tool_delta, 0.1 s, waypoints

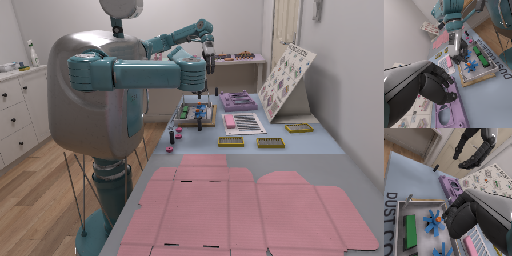R 12 340 1167, 2 100 1, 78 -2 62, 0, tips 21 44 80, 17 48 125, 6 43 75. L 69 251 1306, 0 100 0, -23 0 97, 22, tips 15 -28 125, 24 -66 126, 7 -66 125. Base. Camera 418, -2 39 92, 100 6 0

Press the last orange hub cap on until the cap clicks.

R500500508487500500500t500500500i500501500m500500500 L500500500500500500499t500500500i500500500m500500500 B500500500
